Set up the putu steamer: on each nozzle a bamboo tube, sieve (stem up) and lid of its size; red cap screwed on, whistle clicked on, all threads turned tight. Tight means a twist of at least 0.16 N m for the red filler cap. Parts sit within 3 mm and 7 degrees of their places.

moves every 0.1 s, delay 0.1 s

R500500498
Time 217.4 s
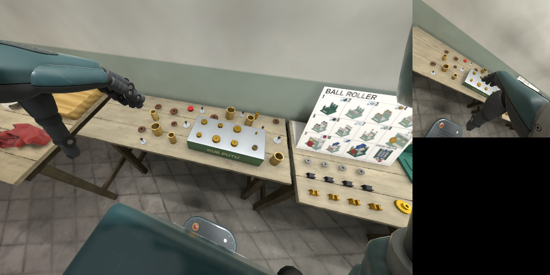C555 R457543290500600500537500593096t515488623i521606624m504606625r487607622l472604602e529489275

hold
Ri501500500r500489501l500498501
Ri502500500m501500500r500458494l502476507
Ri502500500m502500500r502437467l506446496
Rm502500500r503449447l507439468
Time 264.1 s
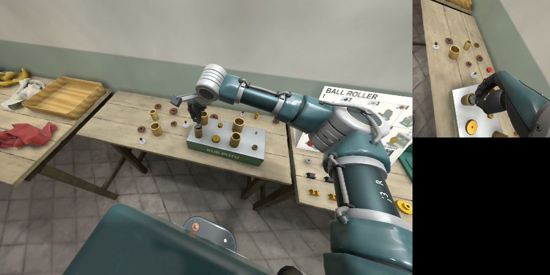C555 R492609348507599487452514587002t516538624i524557625m506554625r490543556l478542551e574561296

R500510498503500501500
R501510498505500502500t501506498i499495498m500499500
R501510497506500503500t500502500i500498500m500499500
R500509497506500503500t500499500i500501500m500501500
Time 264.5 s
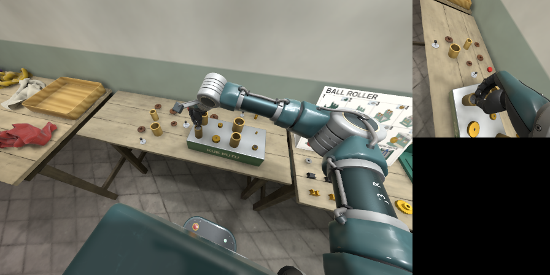C555 R492613348505600492452510587002t516538624i524557625m506554625r490543556l478542551e577565294

R500506497t500499500
Rt500498500i499502500m500502500
Rt500498500i500502500m500503500
Rt500494500i500506500m500509500r500499501l500499501
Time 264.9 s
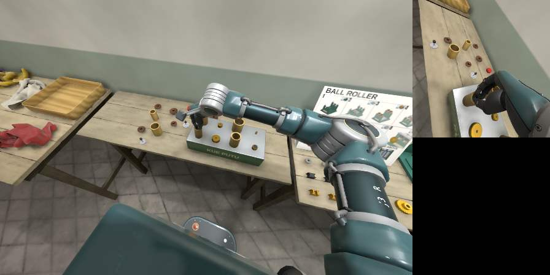C555 R492615347503600496452505588006t515536624i524559625m506555625r490543556l478542551e578566294

Rt500493500i500509500m500510500r500499502
Rm500507500r500498506l501498505
Rr500499504l501499504
Ri499500500r500499507l501499506
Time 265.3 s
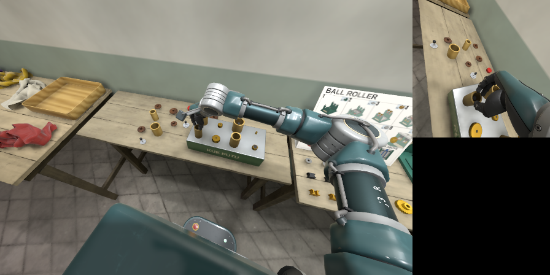C555 R492615347503600496452505588021t515530624i524567625m506565625r490542558l478540553e578566294

R499498500i500498500e501495500
R501489505501500500500i500497500r500499503l500499503
R504480512t500498500i500499500m500502500r500500502
R511480526501501500500i500501500l500500501
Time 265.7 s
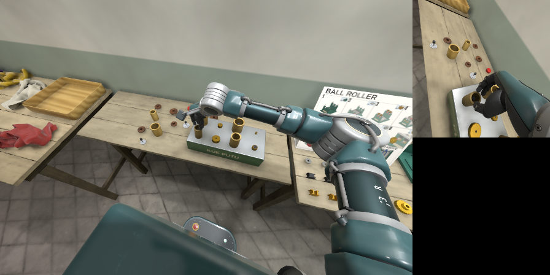C555 R493613349503600497452504588022t515529624i524566625m506565625r490540565l478539559e578564294

R517486540i500501500r500500501
R520499548501502501500
R520510548501502501500
R519521544501502501500e488511504
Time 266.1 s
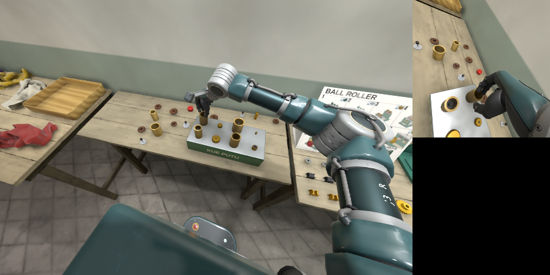C555 R499609363502600497453504588025t515527624i524567625m507567625r490540566l478539559e577562295

R518528541502502501500e485514505
R516536537e483518504
R514542532502502500500e480521504
R511546527502502500500e478522503
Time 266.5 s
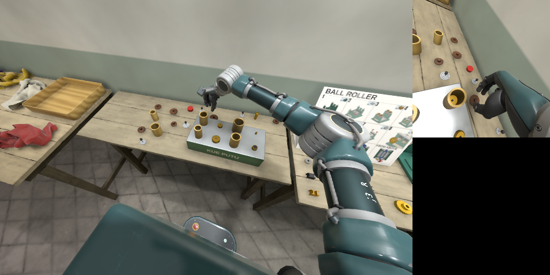C555 R508622382501600498455502590025t515527624i524567625m507567625r490540566l478539559e569570297

R509546523502502501500
R507541517
R504532511501501500500
R501518505
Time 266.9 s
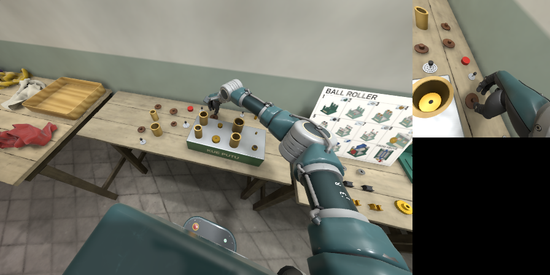C555 R512638390500600499457500590025t515527624i524567625m507567625r490540566l478539559e562576297

hold
hold
hold
hold
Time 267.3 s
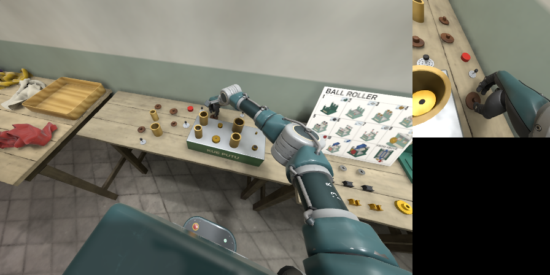C555 R513643392500600500458500591025t515527624i524567625m507567625r490540566l478539559e559579298

hold
R501505499
R502510499t500503500i500497500m500498500
R501512499t500505500i500495500m500496500
R499509499i500495500
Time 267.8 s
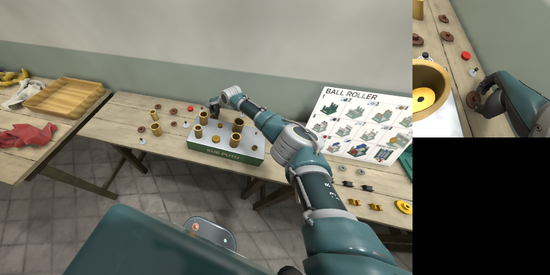C555 R513645392500600500458500591024t515527624i524566625m506567625r490540566l478539559e558580297

R499507499t500504500i500495500m500496500
R499504499t500504500i500495500m500496500
Rt500504500i500494500m500496500
Rt500504500i500494500m500496500
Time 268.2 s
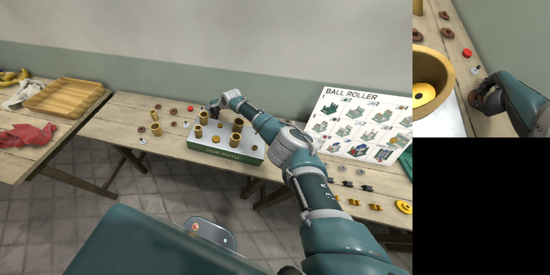C555 R513648392500600500458500591012t515533624i524559626m506561625r490540566l478539559e557582297

Rt500504500i500494500m500496500
Rt500499500i500499499m500496500
Rt500503499i499497499m500499500
Rt501508497i499496498m500498498r500500499l501500499
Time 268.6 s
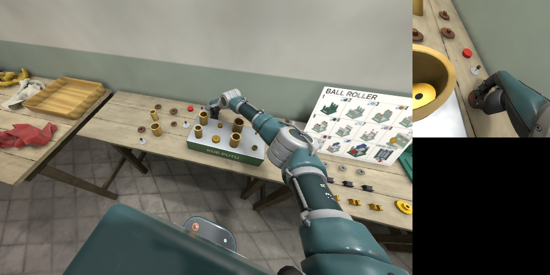C555 R513648392500600500458500591008t515534625i524555626m507557625r490540566l478539559e557582297

Rt501511497r500500497l501500497
R500499498t501509497
Ri499496499m499497499r500500497l501500497
Rt501507498m499496499r500500497l501500498
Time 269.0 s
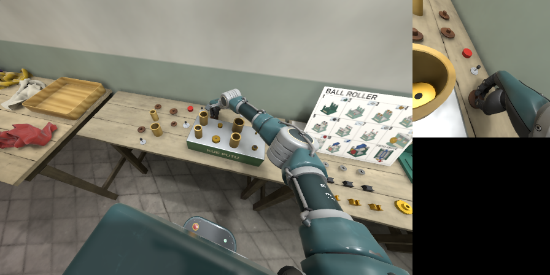C555 R514648392500600500458500591005t515537624i524555625m507558625r490540563l479539557e557582297

Rl501500498
Rr500500497l500500498
R500493497
R501482495500501500500r500501497l500501498
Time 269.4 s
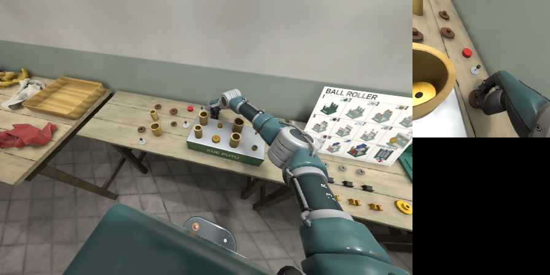C555 R514648392500600500458500591005t515537624i524554626m506558625r490540560l479539554e558581297

R505470490500502500500
R511462483500503500500e535481495
R515458477500503500500i498495498m500496498r500501498l500501499e541478491
R518458473500503500500t500508498m500495498e541478488
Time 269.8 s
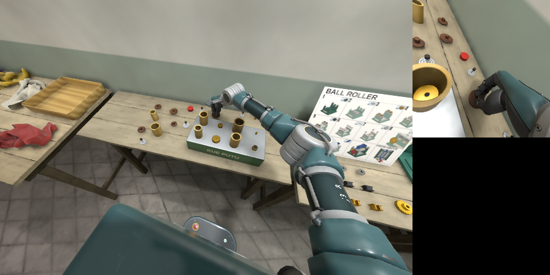C555 R517635387500600501461499592005t515537624i524554626m506558625r490541558l479540553e572574295

R518459470499504500500t501510497i498494498l500501499
R519461469499504500500m500495498r499501499l500501499
R520463468499504500500
R522465467500503500500r500501499
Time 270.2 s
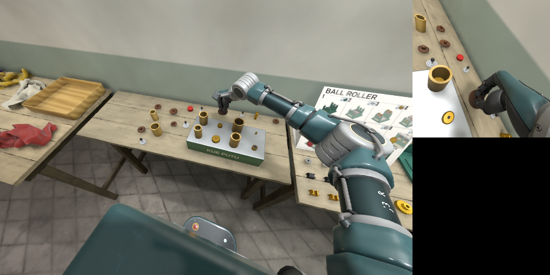C555 R524619375500600501466499594004t515537624i524554626m506558625r490542556l478542551e587566288

R523468464499503500500
R524473462499503500500
R522481465499503500500e528489474
R518490471499502500500e522493477
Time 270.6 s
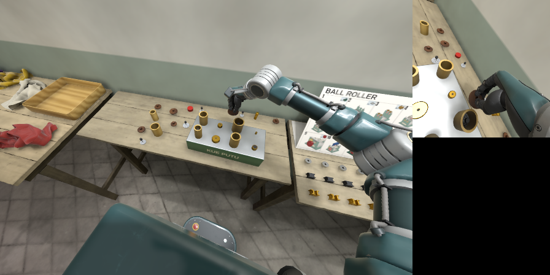C555 R533607363500600501470499595004t515537624i524554626m506558625r490543556l478542551e598562280

R511497480499501500500e514498484
R504501491t500508497i499495498e506500493
R500501498t500506498i499496498m500496498
hold
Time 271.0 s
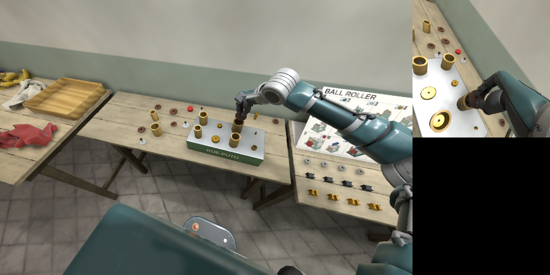C555 R538605354499600500472499596004t515537624i524554626m506558625r490543556l478542551e604561273

hold
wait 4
R498499500
hold
hold
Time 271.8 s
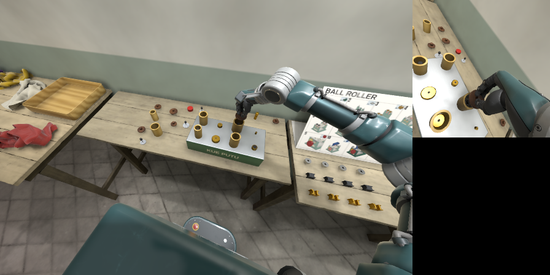C555 R538605355500600500472500596005t515536624i524554625m506557625r490543556l478542551e604560273

hold
R498507500
R497514500
R497517500
R498514500
